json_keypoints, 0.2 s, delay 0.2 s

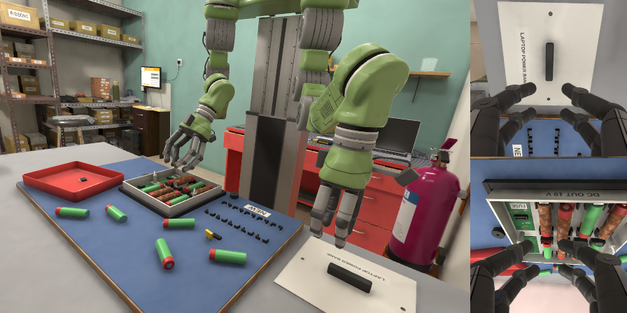R 446 -14 89, 56 -7 -82, 1 100 -8, 31, tips 19 -27 147, 18 20 147, -18 20 147, -18 -20 147. L 471 424 88, 0 0 -100, 100 -2 0, 31, tips 19 24 147, 18 -24 147, -18 -24 146, -18 24 146. Base. Camera 878 488 314, -78 -55 -28, -59 80 9
{"right": {"points": [378.5, -5.6, 188.1, 446.1, -39.5, 91.5, 446.6, 11.1, 87.4], "thumb": [18.6, -26.9, 146.7], "index": [18.4, 19.8, 146.8], "middle": [-18.4, 20.2, 146.7], "ring": [-18.4, -20.0, 146.8]}, "left": {"points": [470.9, 423.7, 208.5, 496.2, 423.1, 88.4, 445.1, 423.9, 88.5], "thumb": [18.7, 23.5, 146.7], "index": [18.4, -23.6, 146.6], "middle": [-18.4, -23.8, 146.3], "ring": [-18.4, 23.7, 146.1]}, "base": [0.0, 0.0, 0.000]}

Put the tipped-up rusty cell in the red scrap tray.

{"right": {"points": [379.6, -2.6, 187.2, 446.7, -27.5, 89.0, 447.1, 10.0, 87.0], "thumb": [18.6, -18.2, 145.9], "index": [18.4, 13.2, 145.4], "middle": [-18.4, 13.6, 145.3], "ring": [-18.4, -13.4, 145.3]}, "left": {"points": [471.0, 423.7, 208.4, 496.2, 423.1, 88.4, 445.1, 423.9, 88.5], "thumb": [18.7, 23.2, 146.3], "index": [18.4, -23.7, 146.5], "middle": [-18.4, -23.5, 146.1], "ring": [-18.4, 23.3, 146.0]}, "base": [0.0, -0.2, -0.001]}
